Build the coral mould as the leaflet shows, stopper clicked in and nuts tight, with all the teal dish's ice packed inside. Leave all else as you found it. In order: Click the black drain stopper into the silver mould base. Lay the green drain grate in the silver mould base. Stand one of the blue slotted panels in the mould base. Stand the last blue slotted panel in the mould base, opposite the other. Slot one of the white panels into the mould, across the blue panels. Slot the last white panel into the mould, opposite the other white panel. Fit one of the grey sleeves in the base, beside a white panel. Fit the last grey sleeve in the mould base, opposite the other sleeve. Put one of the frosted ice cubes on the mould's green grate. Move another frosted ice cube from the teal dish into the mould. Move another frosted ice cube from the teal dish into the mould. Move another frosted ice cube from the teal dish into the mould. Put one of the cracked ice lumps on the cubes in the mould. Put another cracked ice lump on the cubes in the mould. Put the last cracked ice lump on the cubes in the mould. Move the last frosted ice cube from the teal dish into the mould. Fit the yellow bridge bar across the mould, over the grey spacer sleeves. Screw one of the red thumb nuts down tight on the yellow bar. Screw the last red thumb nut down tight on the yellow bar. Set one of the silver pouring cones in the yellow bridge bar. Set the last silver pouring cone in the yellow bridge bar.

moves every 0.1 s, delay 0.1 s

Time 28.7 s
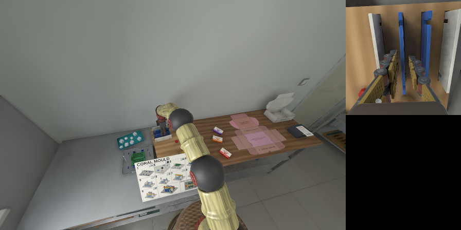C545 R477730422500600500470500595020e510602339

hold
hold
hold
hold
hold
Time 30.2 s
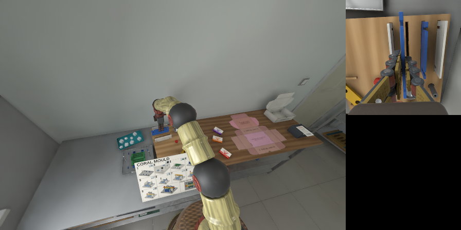C545 R473708415500600501470499595005e510585329

R468487445499502500500
R468496444499502500500
R467498444499502500500
R467498444499502500500
R468498444499502500500
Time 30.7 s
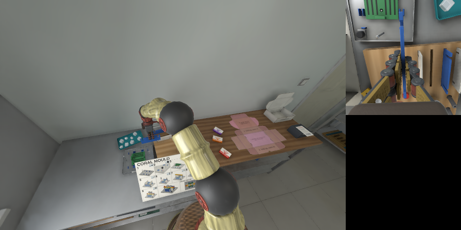C545 R456701387500600501474499596005e504572313

R469498445500502500500
R471500448500502501500
R475506456
R480513466499501501500
R487525476499501500500
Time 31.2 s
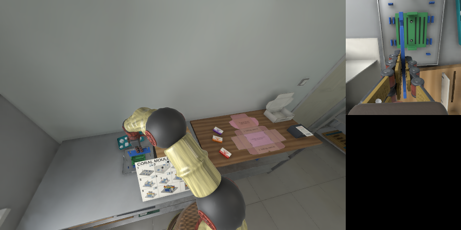C544 R439702360500600502477498597005e497567300

R492535484
R496537491
R499532495
R501520497
R502509498
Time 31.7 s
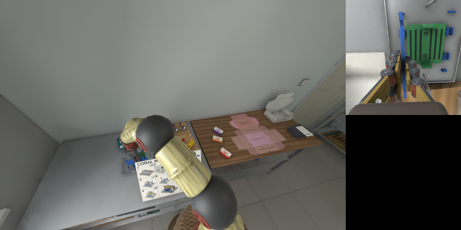C544 R435720352501600501478500597005e490575301

R501501499
hold
hold
R501498499
hold
R501501499
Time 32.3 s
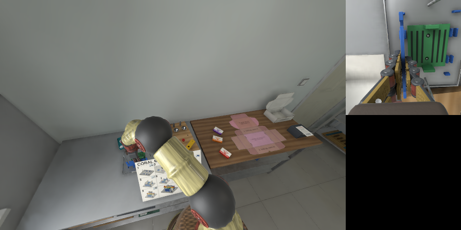C544 R435723352500600501478499597005e488577302

R501505500
R501507500
R501506500
R501505499
R501505499
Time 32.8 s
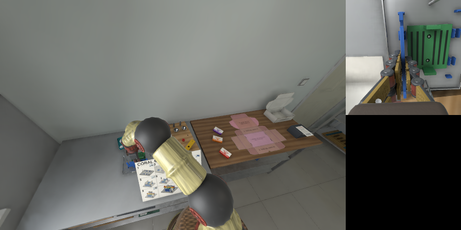C544 R434726352500600501478499597005e487579303

R501506499
R501506499
R502503499
hold
hold
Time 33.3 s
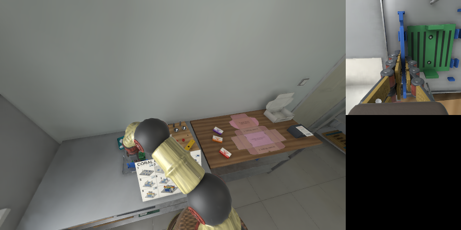C544 R434730353500600501478499597005e486581304

R501499499500500500510
hold
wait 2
R501498499
hold
hold
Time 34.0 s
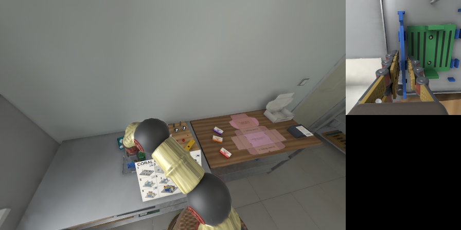C544 R435730352500600501478499597016e486581304

hold
R501493499
R501486499
R501473499
R502462501500500500504
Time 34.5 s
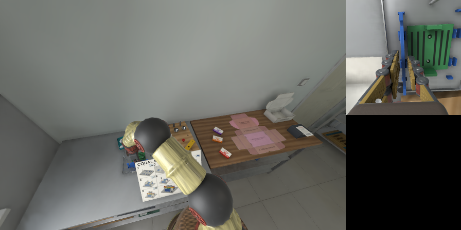C544 R435726352500600501478499597016e487579303

R505461507
R510468516
R517482533499499500500
R524493547
R529500556500498500500
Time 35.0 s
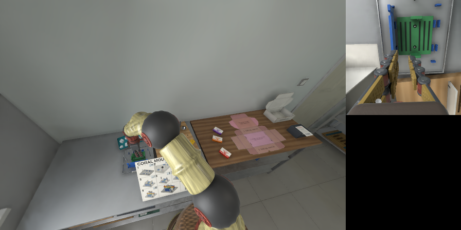C544 R439711364500600500477500597020e494572304

R531500560500498500500
R532501560500498500500
R532503560501498500500
R531504560
R531507560501498500500
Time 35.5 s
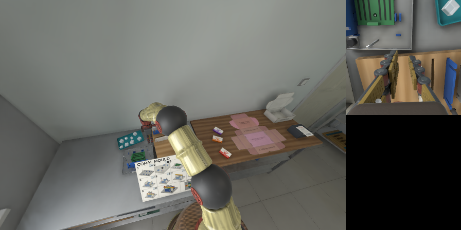C545 R455713395500600499473501596020e501581320

R531508560501498500500
R530510557501498500500
R526509550
R522509541502499500500
R516507529502499500500
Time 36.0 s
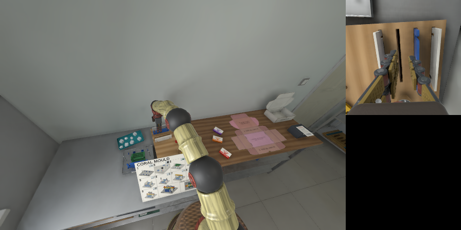C545 R470719424500600499471501596020e508599336

R510505518
R505503509
R503502503
R502500501
hold
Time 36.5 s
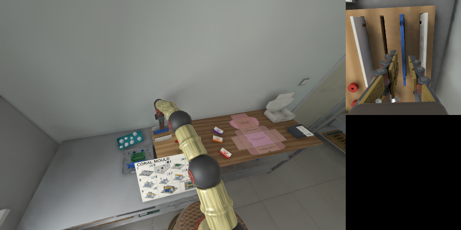C545 R474722432500600500470500595020e510608342

hold
hold
R501500498
R501503498
R501509498
R501513498
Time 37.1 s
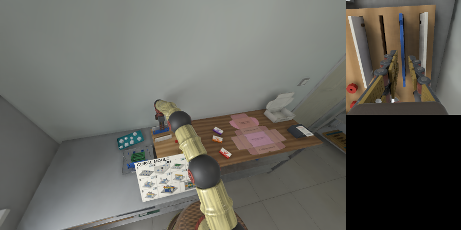C545 R474723432500600500470500595020e510608342

R501516498
R501514499500500500480
R501510499
R501505499
R501500499
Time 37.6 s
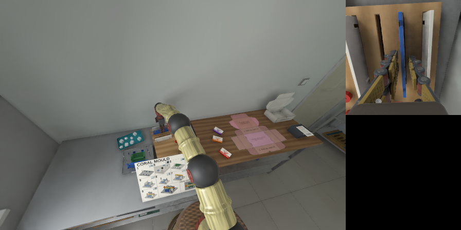C545 R474731432500600500470500595019e509614344

hold
hold
hold
hold
hold
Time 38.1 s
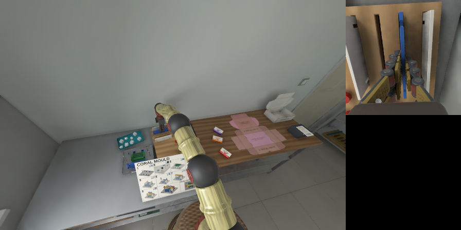C545 R474732432500600500470500595005e509614344

R501494498
R501488498
R501474499
R500462497
R496455492
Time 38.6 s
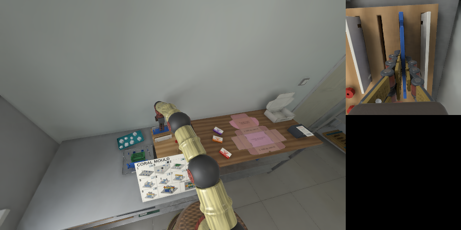C545 R474725432500600500470500595005e509611342

R489456484
R478466473500501500500
R468479463500502500500
R461491456
R458496453499502500500
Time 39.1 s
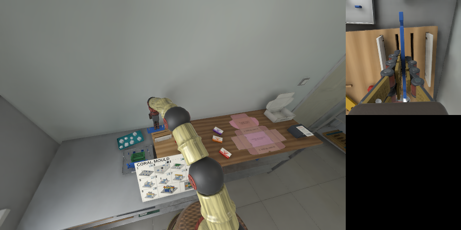C545 R462709419500600501472499596005e506595334

R458499451499503500500
R459500451500503500500
R460503452500502500500
R462507455500502501500
R467512462
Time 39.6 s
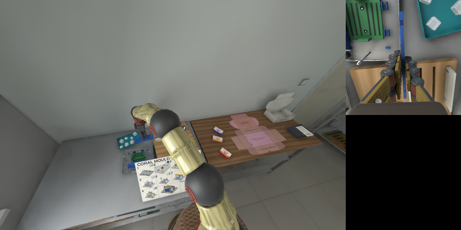C545 R439710395501600501476499597005e495587321

R474517469499501501500
R482518479499501500500
R489517486
R495513492
R499509495
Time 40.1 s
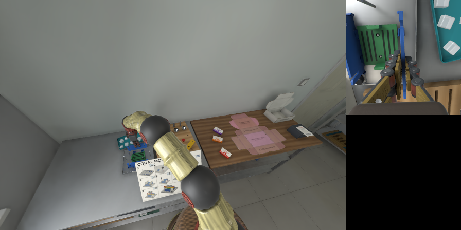C545 R428720382501600500477500597005e487590316

R501504497
R501501498
hold
hold
hold
R501501499
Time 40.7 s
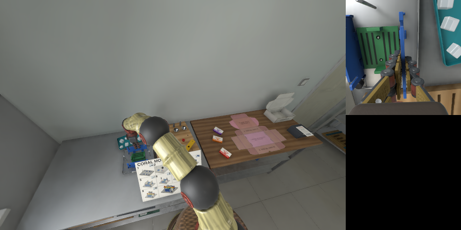C545 R428722382501600500477500597005e486591316

R502505499
R502507499
R501506499
R501505499
R501506499
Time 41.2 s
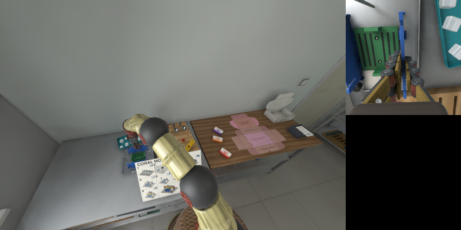C545 R428726382501600500477500597005e485593317

R501506499
R501506499
hold
R502499499
hold
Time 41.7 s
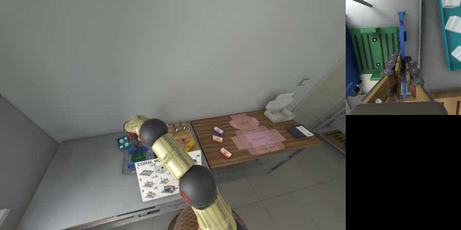C545 R428729382500600500477500597005e484596318

hold
R501498499500501500510
Re496502505
hold
R501497499
hold
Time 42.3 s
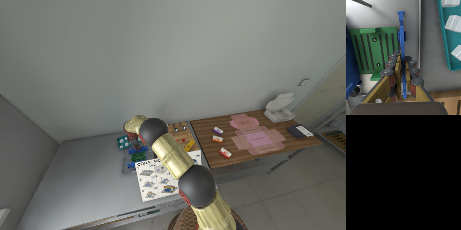C545 R428730382500600500478500598005e484595319

hold
hold
hold
hold
hold
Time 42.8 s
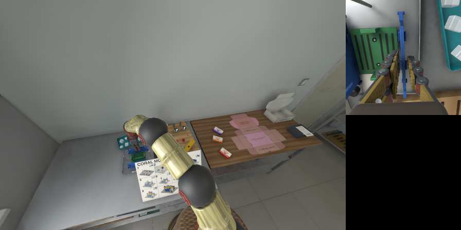C545 R428729382500600500478500598016e484595318

R502493499
R502486499
R501474499
R502467499500499501504
R509473503
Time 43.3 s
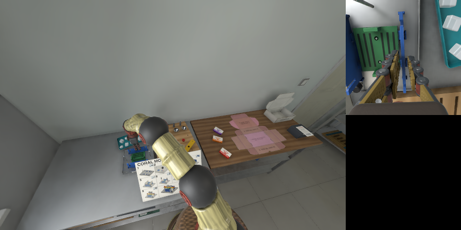C545 R428724381501600500478500598016e485592317

R520485509
R535494518500499499500
R547497526500498500500
R556500529500497500500
R560501531500497500500
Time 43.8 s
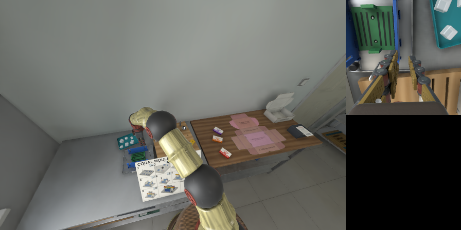C545 R444717391500600500475500597020e497586321

R560501531500497500500
R557502530500498500500
R550504526500498499500
R542504522501498499500
R531504516
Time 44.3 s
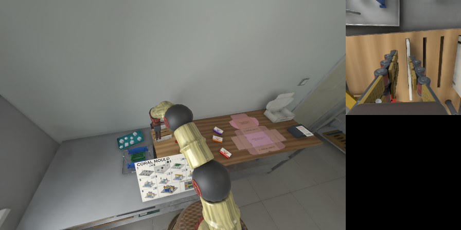C545 R470719405499600499471500596020e508587328

R521504510
R512503504500499500500
R506501502
hold
hold
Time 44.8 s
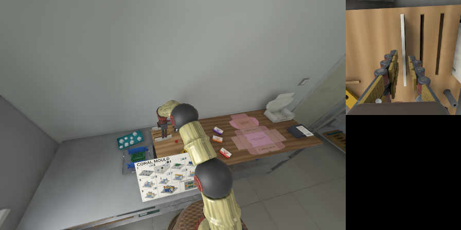C545 R480722411499600499469500595020e513589332

hold
R501500499
R501503499
R501508499
R501513499
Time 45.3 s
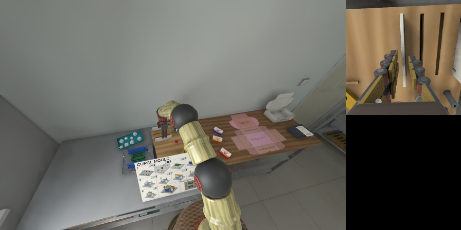C545 R480723411500600500469500595020e513590332

R502516498
R502515498500500500480
R501509499
R501504499
hold
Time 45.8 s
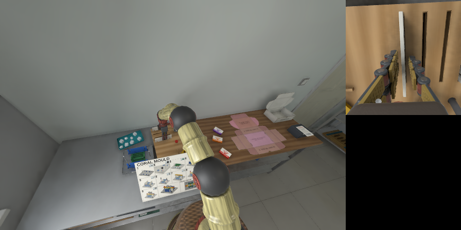C545 R481731411500600500469500595017e512594334

R501499499
hold
hold
hold
hold
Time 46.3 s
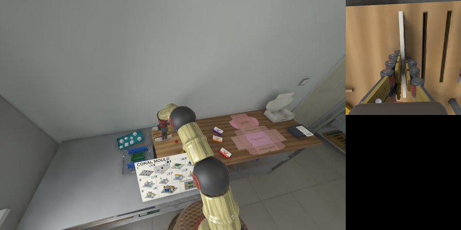C545 R481731411500600500469500595005e512595335

R501494499
R501487498
R501473498
R500460497500502500500
R495450493500508500500
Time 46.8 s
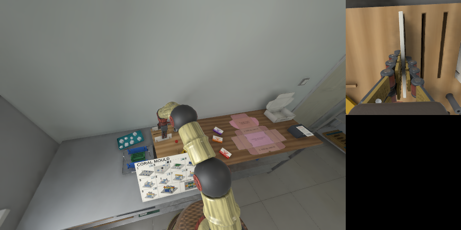C545 R481724410500600500470500595005e513591333

R489449485500515500500
R479455473500528500500
R471463463499539500500
R466477457499545500500
R465489456499548500500
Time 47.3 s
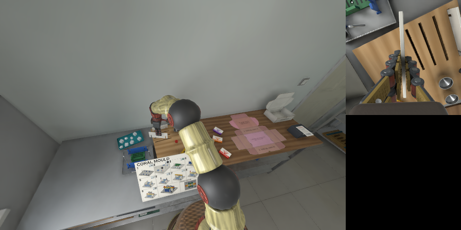C545 R470702398500600501517499599005e511575320

R465497455499549500500
R465498456499548500500
R467498459500545501500
R471499462500541501500
R478503470499532501500
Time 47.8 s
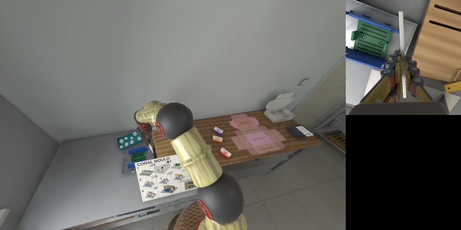C545 R451701376500600501586499551005e504569308

R484508479499523501500
R491514488500514501500
R496517494500507500500
R500513496
R501506498
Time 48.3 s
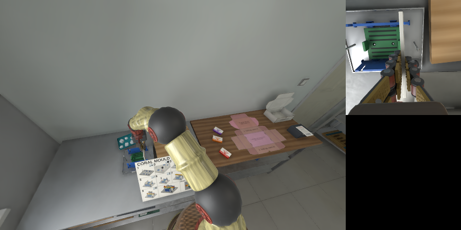C544 R445708368500600500597499522005e498570305

R501500499
hold
Re496500505
R501498499
hold
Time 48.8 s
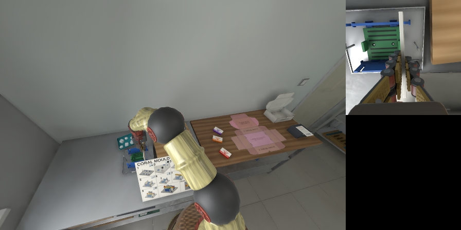C544 R444709368500600501597500523005e497571306

R501499499
R502501499
R502504500
R502506500
R501506500
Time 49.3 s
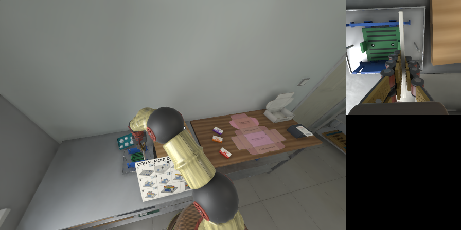C544 R445711368500600500597500523005e497572307

R501507499
R501509499
R501512499
R501514499
R501512499
